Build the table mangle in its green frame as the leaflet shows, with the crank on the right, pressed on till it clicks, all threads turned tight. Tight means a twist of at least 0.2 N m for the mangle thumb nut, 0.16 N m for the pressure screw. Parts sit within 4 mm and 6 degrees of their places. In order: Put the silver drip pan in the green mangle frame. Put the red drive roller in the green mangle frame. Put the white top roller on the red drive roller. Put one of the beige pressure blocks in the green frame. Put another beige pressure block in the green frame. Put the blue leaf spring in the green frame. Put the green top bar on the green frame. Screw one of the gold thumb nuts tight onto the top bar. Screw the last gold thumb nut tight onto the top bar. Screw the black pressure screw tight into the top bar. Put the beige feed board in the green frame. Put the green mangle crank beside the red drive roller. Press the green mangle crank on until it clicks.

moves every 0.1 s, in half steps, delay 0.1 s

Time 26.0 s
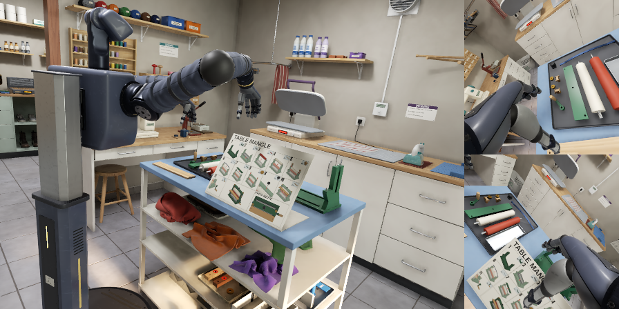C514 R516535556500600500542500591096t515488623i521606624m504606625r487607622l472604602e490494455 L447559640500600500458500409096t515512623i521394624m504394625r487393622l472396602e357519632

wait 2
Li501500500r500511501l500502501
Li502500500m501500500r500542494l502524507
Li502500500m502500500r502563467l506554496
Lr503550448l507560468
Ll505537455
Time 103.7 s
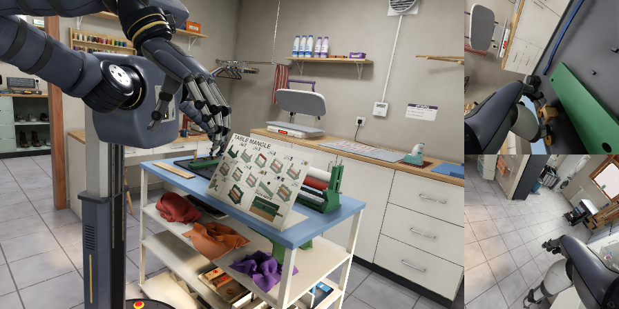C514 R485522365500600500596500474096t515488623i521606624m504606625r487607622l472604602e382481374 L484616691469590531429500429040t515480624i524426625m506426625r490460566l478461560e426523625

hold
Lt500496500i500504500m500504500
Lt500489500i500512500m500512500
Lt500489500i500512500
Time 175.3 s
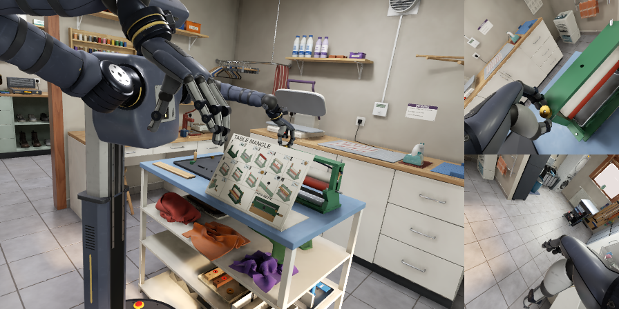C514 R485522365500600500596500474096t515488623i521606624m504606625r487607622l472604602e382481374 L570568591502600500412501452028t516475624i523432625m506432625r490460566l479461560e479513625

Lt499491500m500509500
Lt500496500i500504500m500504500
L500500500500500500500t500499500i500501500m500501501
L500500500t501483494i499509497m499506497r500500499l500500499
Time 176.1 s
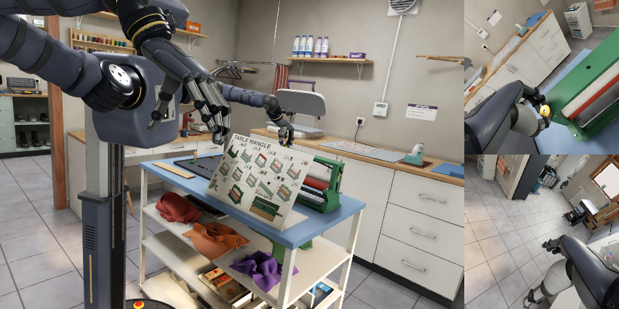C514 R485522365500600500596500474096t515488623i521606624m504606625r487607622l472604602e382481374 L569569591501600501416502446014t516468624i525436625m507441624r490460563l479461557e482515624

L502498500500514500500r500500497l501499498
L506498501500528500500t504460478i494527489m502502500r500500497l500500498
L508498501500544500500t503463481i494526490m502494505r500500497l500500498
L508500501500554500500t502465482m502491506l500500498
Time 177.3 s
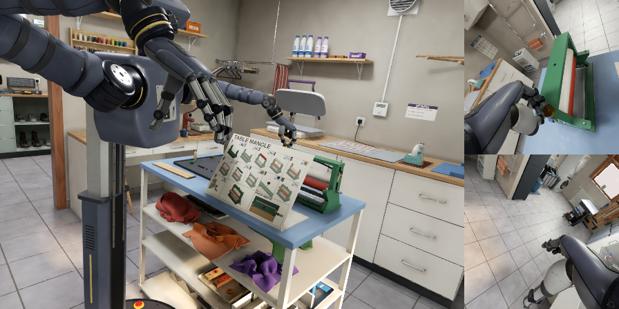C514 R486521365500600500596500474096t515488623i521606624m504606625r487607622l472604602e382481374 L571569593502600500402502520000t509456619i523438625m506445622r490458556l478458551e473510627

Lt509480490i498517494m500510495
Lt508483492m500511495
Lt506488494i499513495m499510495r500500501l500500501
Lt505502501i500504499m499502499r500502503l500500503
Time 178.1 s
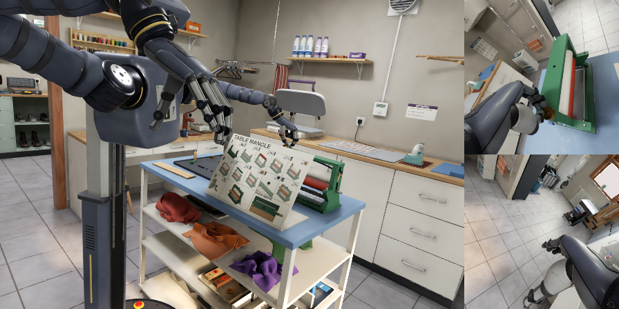C514 R486522365500600500596500473096t515488623i521606624m504606625r487607622l472604602e382481374 L572569592502600500402502520004t510453618i524434625m506434625r490460563l479461557e473510627

Lt509533507i500499500m500499500r500500502l500500502
Lt512536507l500500502
Lt514538506i500501500
Lt515541505l501500500
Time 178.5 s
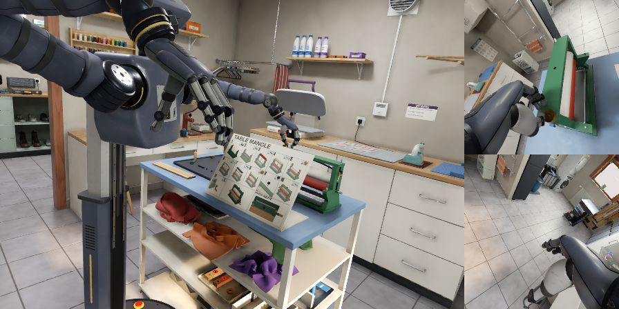C514 R486522365500600500596500473096t515488623i521606624m504606625r487607622l472604602e382481374 L573568592503600500402503521012t509459620i524432625m506432625r490460566l478460559e473510627

Lt517541504
Lt505507500
Lt494484500
Lt491479500
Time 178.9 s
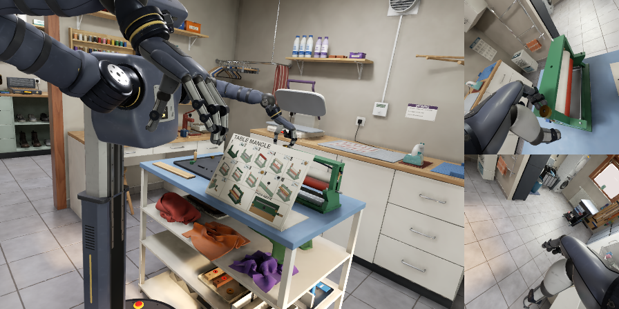C514 R484522365500600500596500474096t515488623i521606624m504606625r487607622l472604602e382481374 L570568591502600500402502521047t523494625i524432626m506432625r490460566l479460559e473510627

Lt494484499
hold
hold
L496498498
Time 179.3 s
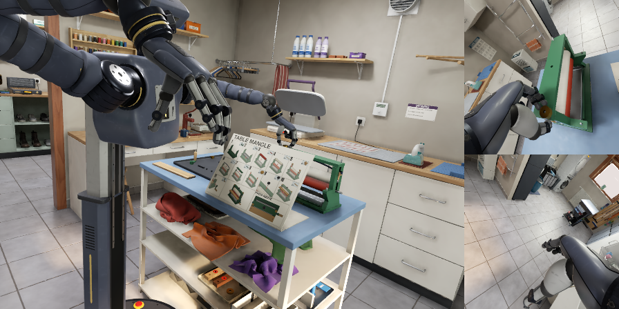C514 R485522365500600500596500474096t515488623i521606624m504606625r487607622l472604602e382481374 L570569591502600500402502521028t515475624i524432626m506432625r490460566l479460559e473510627

hold
hold
hold
L500498500
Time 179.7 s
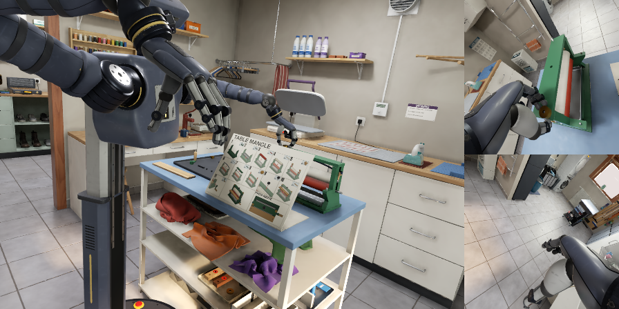C514 R485522365500600500596500473096t515488623i521606624m504606625r487607622l472604602e382481374 L570568591502600500402502521028t515475624i524432626m506432625r490460566l479460559e473510627

hold
L500498500500490500500
L500500500500476500500
L498502498500460500500
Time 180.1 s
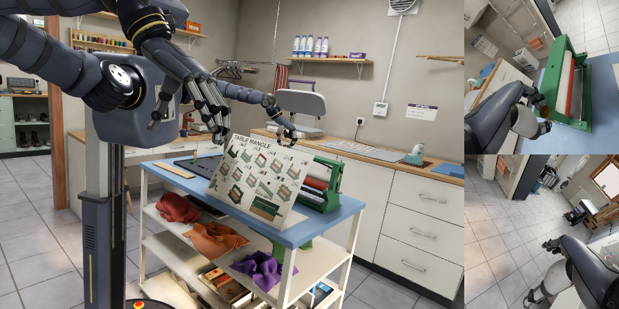C514 R485522365500600500596500473096t515488623i521606624m504606625r487607622l472604602e382481374 L570568591502600500401502515028t515475624i524432626m506432625r490460566l479460559e473510627

L498500498500448500500
L498498500500452500500
L500498500500466500500t500497500i500505500m500504500
L500500500500484500500t500490500i500506500m500505500
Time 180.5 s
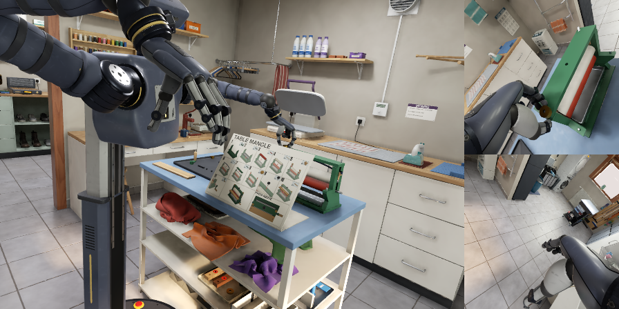C514 R485522365500600500596500474096t515488623i521606624m504606625r487607622l472604602e382481374 L570568591502600500402502482027t515475624i524432626m506432625r490460566l479460559e475511627

L500500500i500501500m500505500
Lt500499500m500505500
Lt500492497i499508498m500504498r500500499
Lt502476490i498518494m500511494r500500497l500500498
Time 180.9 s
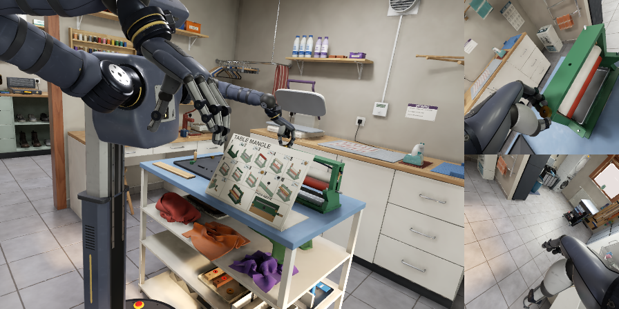C514 R485522365500600500596500473096t515488623i521606624m504606625r487607622l472604602e382481374 L570568591502600500403502478020t516470625i524433626m506437626r490460566l479460559e476511627

L500502500500502500500t503468486i497521493m499515492
L500500500500512500500r500500497l500500497
L500498500500524500500t504466483i496520492m500514493r500500497
L502500500500540500500t504462481i496523491m500516492r500500497l501499498
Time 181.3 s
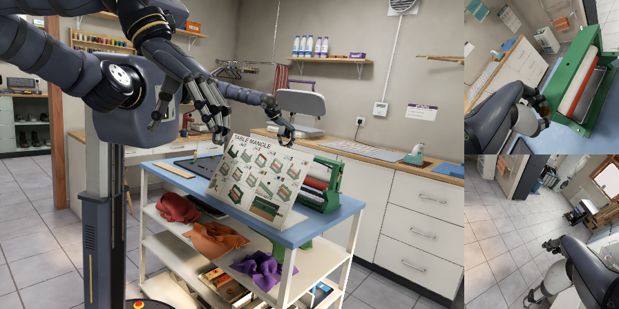C514 R485522365500600500596500474096t515488623i521606624m504606625r487607622l472604602e382481374 L570568591501600500401501484015t516468624i525436626m505440624r490460563l479460556e475511627

L502500500500552500500t504459477i495525489m500518490r500500497l501499498
L502498498500546500500t501459477m500517491r500500497l500499498
L502498498500534498500t499461478m500515491l500500498
L502498496498518498500i497528489m500515492r500499498l500500498
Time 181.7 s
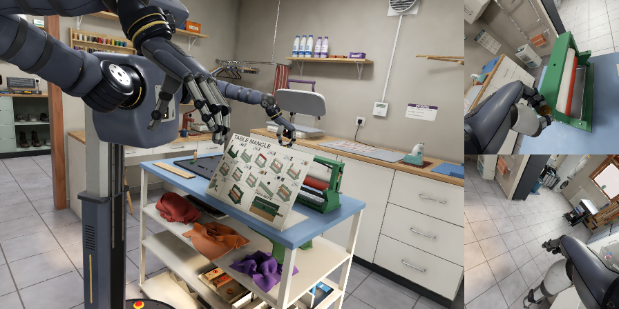C514 R485521365500600500596500474096t515488623i521606624m504606625r487607622l472604602e382481374 L570569592501600500401501516014t523467623i522434626m506442624r490460559l479459554e473510627

L503498494500506500500t496461479m500513493l500499498
hold
Lt499465482i493526490m500509495r499499499l500499499
L499498490t502475489i494516494m500502499
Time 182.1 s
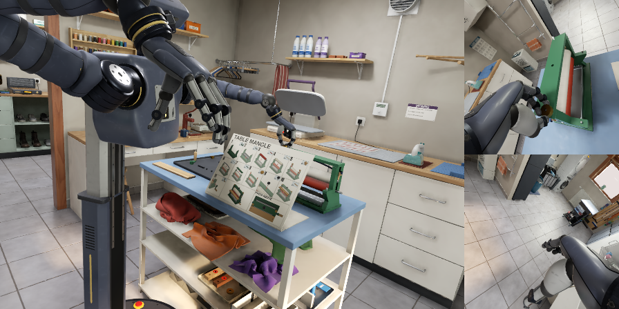C514 R485521365500600500596500474096t515488623i521606624m504606625r487607622l472604602e382481374 L570569592502600500402502520008t514465623i528436626m506448621r490459557l478458552e473510627

Lt501491497i498505498m500499500r501500500
Lt501501500i501500500m500498500r501501501l500501500
Lt501502500i501499500m500497500
Lt500503500i501497500m500496501
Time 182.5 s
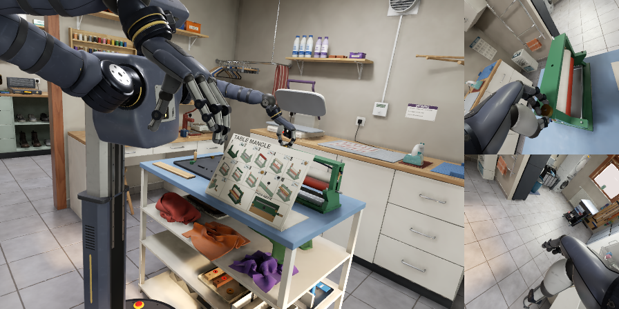C514 R485521365500600500596500474096t515488623i521606624m504606625r487607622l472604602e382481374 L570569592502600500402502520012t514467623i528434626m506446621r491459557l478459551e472510627

Lt500503500i500496500m500495501
Lt501506501i498497500m501488503r499501502l500500501
Li497500500m501486504r499499505l501501505
Li497502500m501486504r499499505l501501504
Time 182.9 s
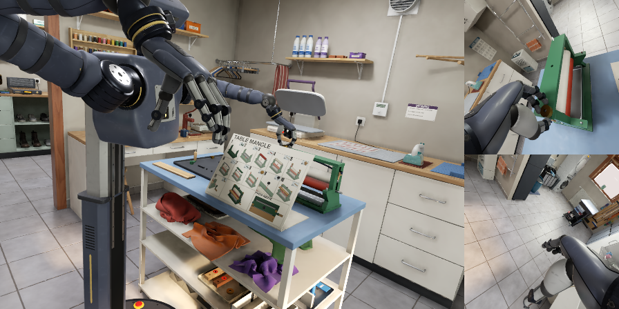C514 R485522365500600500596500473096t515488623i521606624m504606625r487607622l472604602e382481374 L570568591502600500402502521023t515472624i527430626m506438623r490460559l478459552e473510627

L500500498500500500500m500495502r500501503l500501502
L500500502i498501499m500501500r500501503l500500502
Lr500500502
Lr500500502
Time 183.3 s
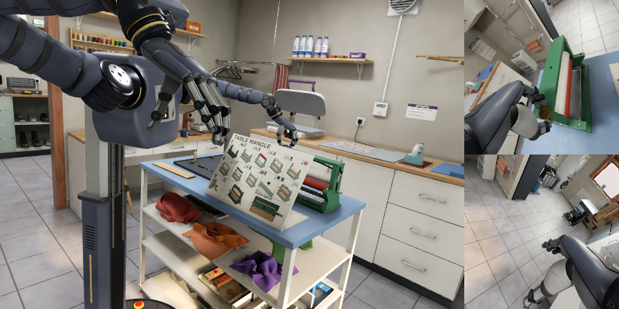C514 R485522365500600500596500473096t515488623i521606624m504606625r487607622l472604602e382481374 L570568591502600500402502521028t515475624i524432625m506431626r490461564l478460556e473510627

Lr500500502l500500502
Lr500500501
hold
hold
Ll501501501
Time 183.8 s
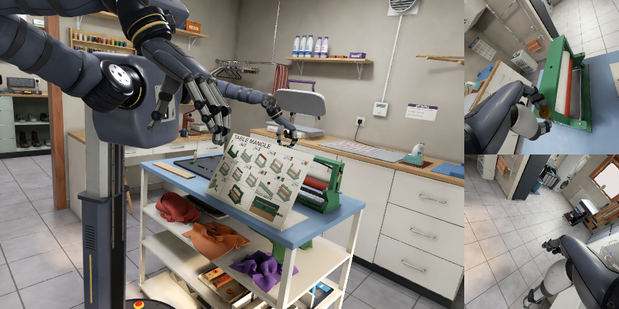C514 R485522365500600500596500474096t515488623i521606624m504606625r487607622l472604602e382481374 L570568591502600500402502521028t515475624i523432625m506432625r490460566l478460559e473510627

L500502502
hold
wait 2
L500484500t500503500i500497500m500497500
L498468502t500504500i500496500m500496500
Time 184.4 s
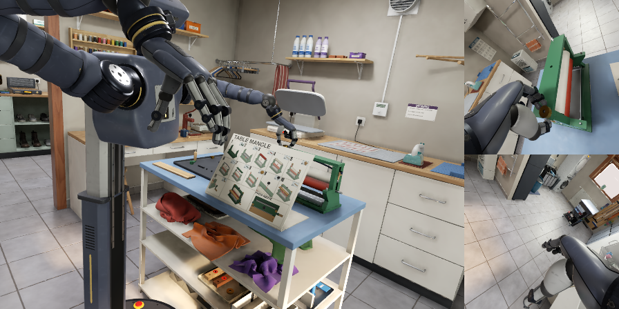C514 R485522365500600500596500474096t515488623i521606624m504606625r487607622l472604602e382481374 L570569591502600500402502521028t515475624i523432625m506432625r490460566l479461560e473510627

L489462511500496502500
L475464523502488504500e475494507
L450480544501478508500e455490509
L430498564503470512500
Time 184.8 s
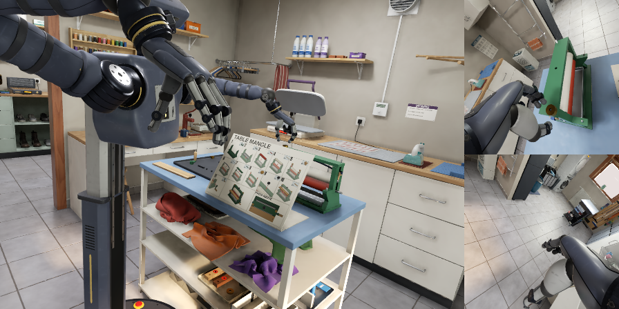C514 R485522365500600500596500474096t515488623i521606624m504606625r487607622l472604602e382481374 L568561594500600500401500517035t515478624i524428625m506428625r490460566l479461560e469508628

L416510579502466514500
L411514588502464514500
L413518592503466510500
L416524595501470508500
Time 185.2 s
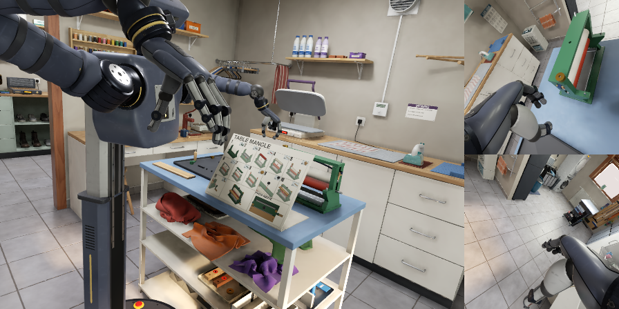C514 R485522365500600500596500474096t515488623i521606624m504606625r487607622l472604602e382481374 L550562610491600501401491492035t515478624i524428625m506428625r490460566l479461560e454503629

L422530600502476504500
L427534604500480500500e435486488
L431536607500484498500e443498489
L433538607498486496500e451504490
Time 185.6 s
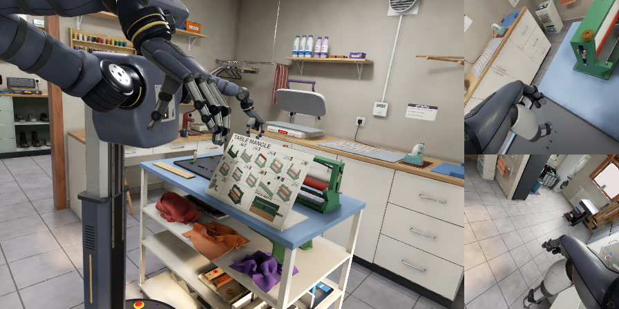C514 R485522365500600500596500473096t515488623i521606624m504606625r487607622l472604602e382481374 L533569631488599499404488473035t515478624i524428625m506428625r490460566l479461560e438497627

L431540607498486498500e459508491
L427542604498484500500e468516494
L422542598496482502500
L419540593495480505500
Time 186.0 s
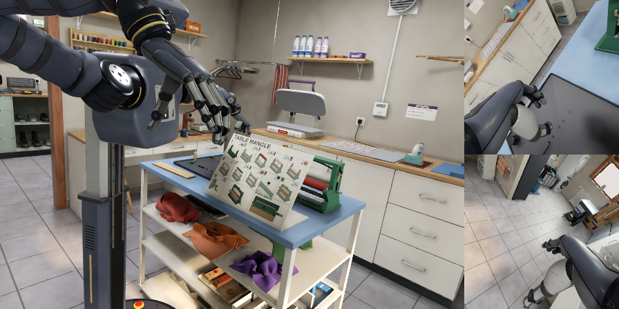C514 R485522365500600500596500474096t515488623i521606624m504606625r487607622l472604602e382481374 L518578655490599496408489463035t515478624i524428625m506428625r490460566l479461560e429499626

L417542593497480506500
L419548591498478504500
L423554592502476498500
L429560592507476495500
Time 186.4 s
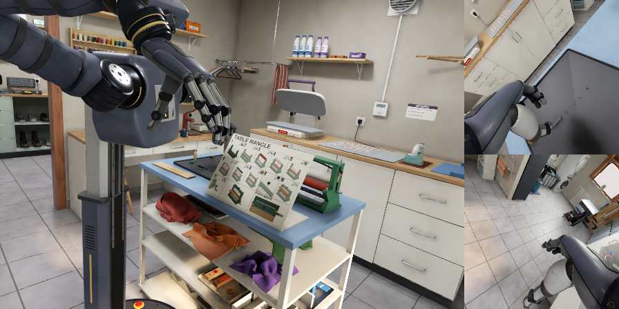C514 R485522365500600500596500474096t515488623i521606624m504606625r487607622l472604602e382481374 L499587675488599491415485449035t515478624i524428625m506428625r490460566l479461560e425505625

L433564593511476491500
L439566589514478488500
L448566578514480488500
L458562564513484489500
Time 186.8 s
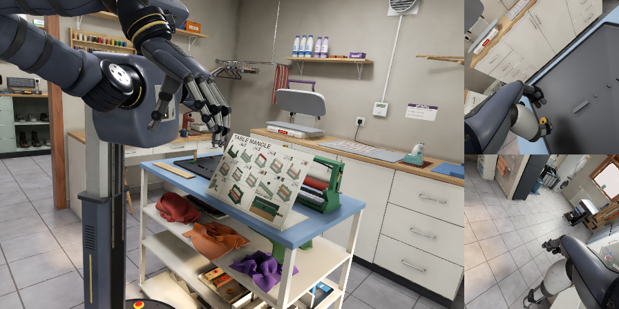C514 R485522365500600500596500474096t515488623i521606624m504606625r487607622l472604602e382481374 L485601695496600495425494434035t515478624i524428625m506428625r490460566l479461560e424520625

L477550538509490493500
L492538513
L500520502
hold
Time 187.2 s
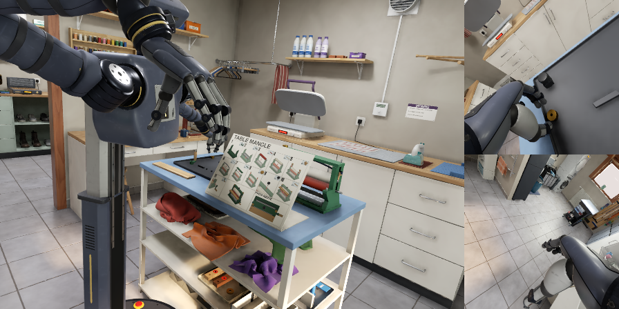C514 R485522365500600500596500474096t515488623i521606624m504606625r487607622l472604602e382481374 L479613704502600500430501429035t515478624i524428625m506428625r490460566l479461560e427533623

hold
hold
L502512500500498500500
L504526498
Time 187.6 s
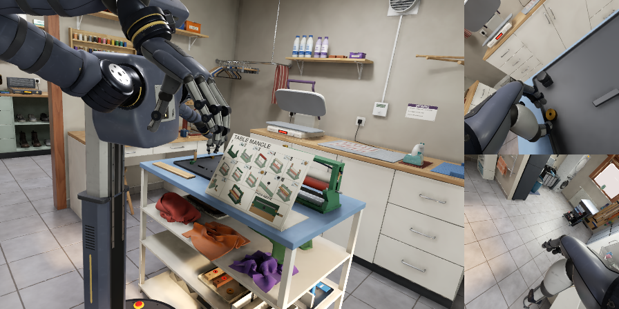C514 R485522365500600500596500474096t515488623i521606624m504606625r487607622l472604602e382481374 L479613704501600501430502429035t515478624i524428625m506428625r490460566l479461560e427534623

L504532498
L502530500502500500500
L500520500
hold
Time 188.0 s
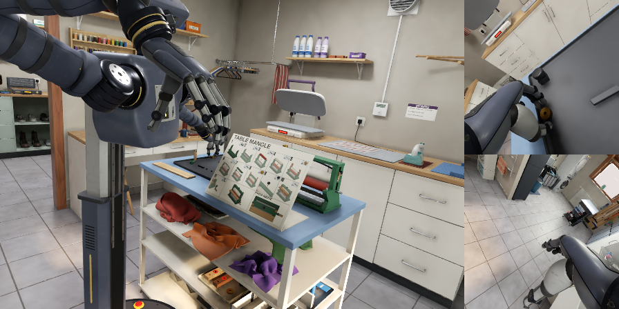C514 R485522365500600500596500474096t515488623i521606624m504606625r487607622l472604602e382481374 L480620704501600501431502428035t515478624i524428625m506428625r490460566l479461560e430539623

hold
Lt500496500i500503500m500504500
Lt500488500i500511500m500512500
Lm500512500
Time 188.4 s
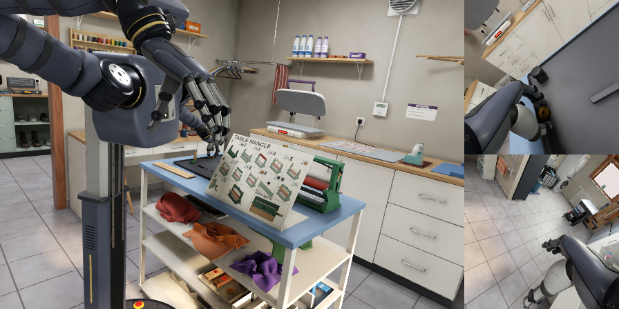C514 R485522365500600500596500473096t515488623i521606624m504606625r487607622l472604602e382481374 L480620704501600502431502428031t515476624i524430625m506430625r490460566l479461560e430539622

Lt500499500i500499500m500501499
Lt501493498i499502499m500503498r500499499l500500499
Lt502484495i499506498m500506497r500500497l500500497
Lt502483495i499509498m499508497
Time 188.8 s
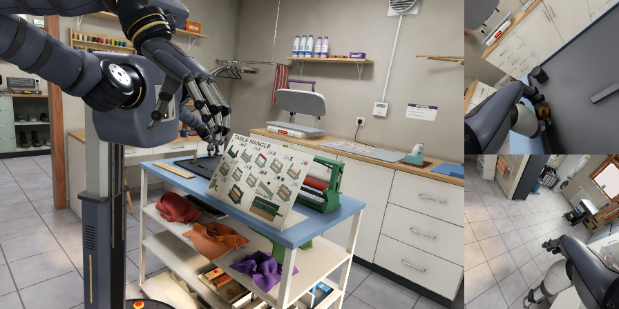C514 R485522365500600500596500474096t515488623i521606624m504606625r487607622l472604602e382481374 L480620704501600502431502428019t515470624i523435625m506436625r490460565l479461559e430539622

Lt501486496r500500497l501500497
Lt501485496i499510498m500508497r500500497l501499497
Lt501485495i499510497m500508497r500500497
Lt501484495m500508497r500500497l500500498
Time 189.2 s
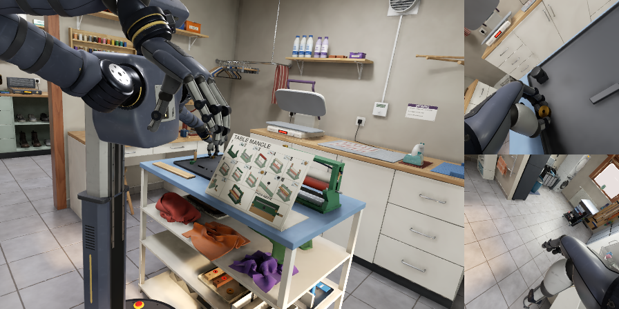C514 R485522365500600500596500474096t515488623i521606624m504606625r487607622l472604602e382481374 L480620704501600502431502428017t515468624i524436625m506438624r490460561l479460555e430539622

L500498500t501483494r500499497l500500498
L500484500t501482494m500508497l500500498
L500466500i498510497r500499498l500499498
L509444495498500500500
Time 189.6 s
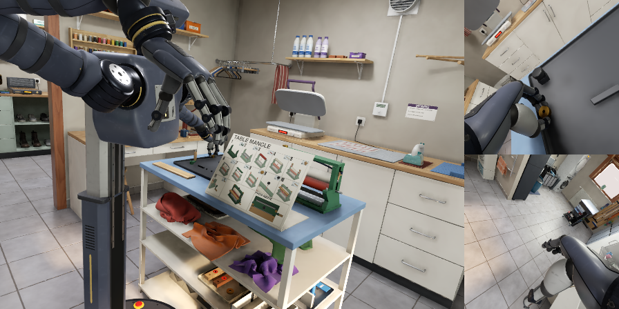C514 R485522365500600500596500474096t515488623i521606624m504606625r487607622l472604602e382481374 L480618704501600502431502428017t515468624i524436625m506438625r490459558l479460552e429538623

L520430488496502502500t502481494m499509497r499499499l500499499
L549436474492506501500
L577452459488510501500e524448519
L599464447484512502500r500499499l500499499e540456519
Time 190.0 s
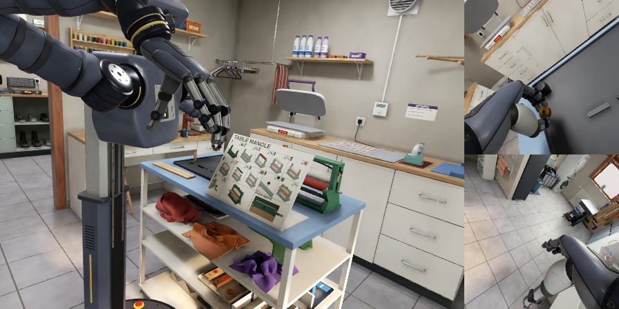C514 R485522365500600500596500474096t515488623i521606624m504606625r487607622l472604602e382481374 L487605700501600498429499430016t515468624i523436625m506438625r490459557l478459551e427527625

L608468442482512502500
L610468438482512502500
L608466436484512500500
L605464432486510498500
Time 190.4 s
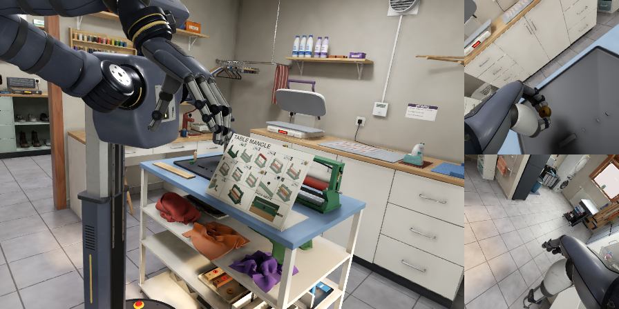C514 R485522365500600500596500473096t515488623i521606624m504606625r487607622l472604602e382481374 L510598686498599485423489438016t515468624i523436625m506438625r490458556l478458551e437519628

L599460429490508499500
L596458425496506500500
L594456420498504498500
L589452416503502494500
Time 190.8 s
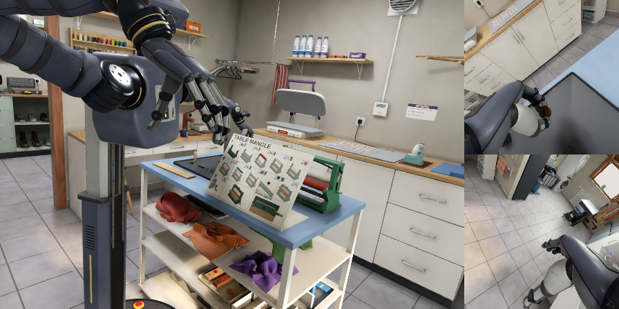C514 R485522365500600500596500473096t515488623i521606624m504606625r487607622l472604602e382481374 L532589670498598479419486443016t515468624i523436625m506438625r490458556l478458551e446514630

L583450411507500495500
L579448409509498495500e526492501
L578448406511498495500
L578448406513498495500
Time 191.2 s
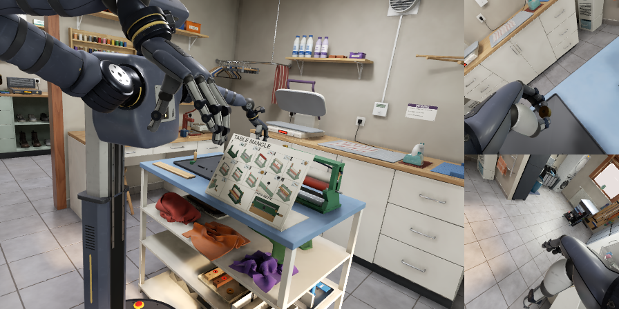C514 R485522365500600500596500473096t515488623i521606624m504606625r487607622l472604602e382481374 L550578651501599485419492442016t515468624i523436625m506438625r490458556l478458551e452510630

L578454404512496499500
L580456403514496502500
L580460401514496504500
L580462401513496508500
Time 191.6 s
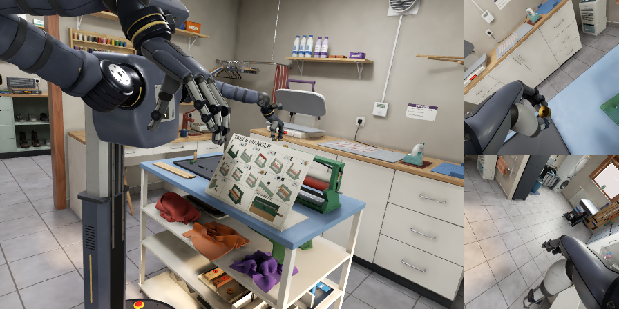C514 R485522365500600500596500473096t515488623i521606624m504606625r487607622l472604602e382481374 L567568630502600495420499440016t515468624i523436625m506438625r490458556l478458551e464510629

L580466399513498510500t501482494i499511497r500499500
L579470397513498512500
L579472397511496511500
L577476394509496509500e617502429
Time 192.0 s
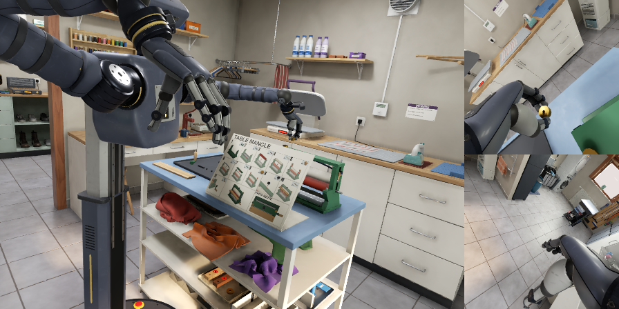C514 R485522365500600500596500474096t515488623i521606624m504606625r487607622l472604602e382481374 L584561609494600504422498438016t515468624i524436625m506438625r490457556l478458550e488514622

L575482392507496505500e608496420
L571486392504496500500e592496418
L565492389500494498500
L564498389497494494500
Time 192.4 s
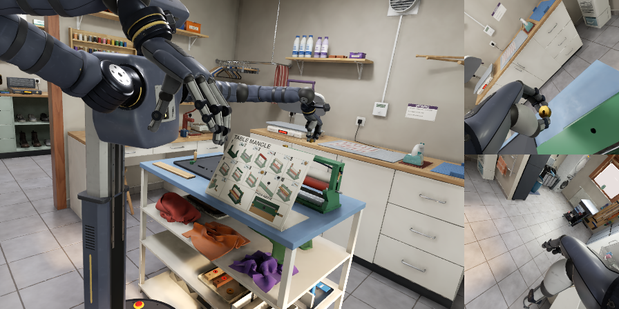C514 R485522365500600500596500473096t515488623i521606624m504606625r487607622l472604602e382481374 L600558585491599508424498435016t515468624i524436625m506438625r490457556l478458550e511514605

L562504386493494487500
L558508388492494485500
L555508392492494485500
L547510405491496487500e535504422
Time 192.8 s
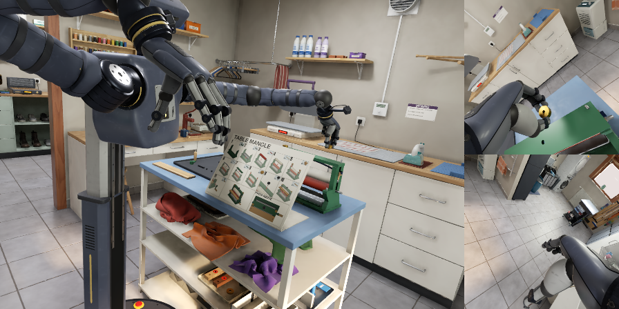C514 R485522365500600500596500473096t515488623i521606624m504606625r487607622l472604602e382481374 L614559560499600503428501431016t515468624i524436625m506438625r490457556l478458550e525516586

L535512424493496489500e526498437
L521518456e513504461
L510522483498500496500
L502516496
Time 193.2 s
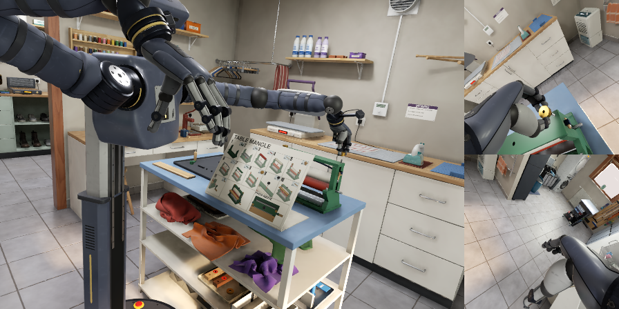C514 R485522364500600500596500473096t515488623i521606624m504606625r487607622l472604602e382481374 L621562546505600499429503429016t515468624i524436625m506438625r490457556l478458550e531516572

hold
hold
hold
hold
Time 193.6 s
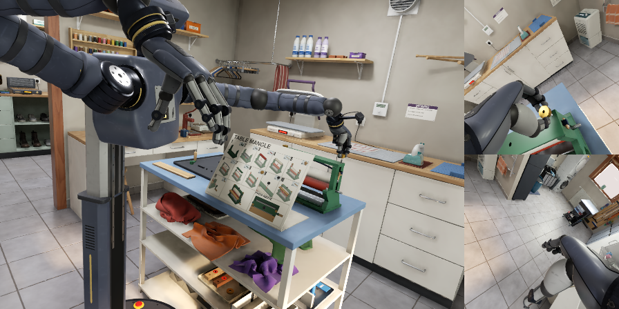C514 R485522365500600500596500473096t515488623i521606624m504606625r487607622l472604602e382481374 L621564546506600499429503429016t515468624i524436625m506438625r490457556l478458550e531518571

hold
L502506502
L502510502500500502500
L502514502
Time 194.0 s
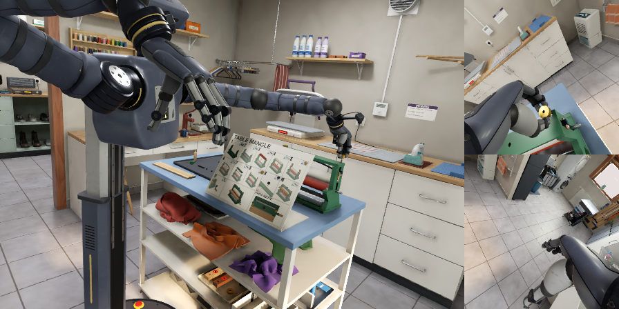C514 R485522365500600500596500474096t515488623i521606624m504606625r487607622l472604602e382481374 L621564546505600499429503429016t515468624i524436625m506438625r490457556l478458550e531518571

L500514500
L500514500
L500512500i498512496m500509496
hold
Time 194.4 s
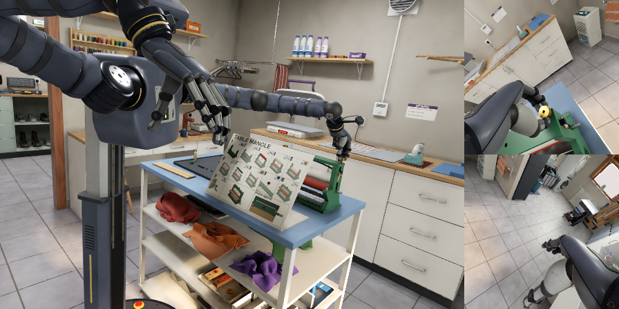C514 R485522365500600500596500474096t515488623i521606624m504606625r487607622l472604602e382481374 L622567546505600499429502429016t515468624i524436625m506438625r490457556l478458550e531519571

hold
hold
L500502500502510500500
L500502500502524500500
L500502502500544500500
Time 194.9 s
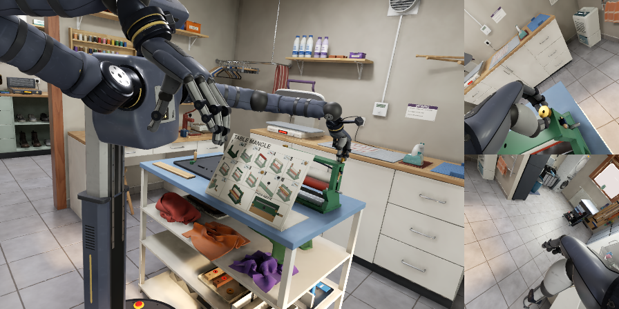C514 R485522365500600500596500474096t515488623i521606624m504606625r487607622l472604602e382481374 L622568546505600499427503431016t515468624i524436625m506439625r490457556l478458550e531520571

L500502502498558500500
L500502502500566500500
L500502502500564500500
L500502502500550500500e484500530
